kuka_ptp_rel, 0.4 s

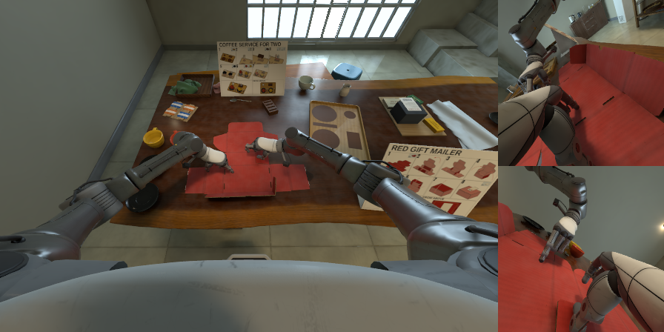R joints 40 28 -53 68 115 -33 -76, 657 -19 31, 15 46 -88, 27 84 48, 25, tips 15 23 121, 17 80 123, 7 47 80, -11 44 71. L joints 31 34 -46 88 75 -61 -55, 569 139 14, 0 -1 -100, -1 100 -1, 73, tips 9 10 132, 16 -110 135, 7 -47 80, -11 -44 72. Torso joints 822. Base. Head 0 57. Camera 124 0 757, 54 0 -84, 0 -100 0

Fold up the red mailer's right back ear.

R: PTP_REL {A1 3.57, A2 3.56, A3 -6.05, A4 4.58, A5 -3.40, A6 1.82, A7 8.57}
R: GRIP(25.6)
R: SET_thumb({thumb_x 0.4, thumb_y -0.1, thumb_z 1.0})
L: GRIP(58.1)
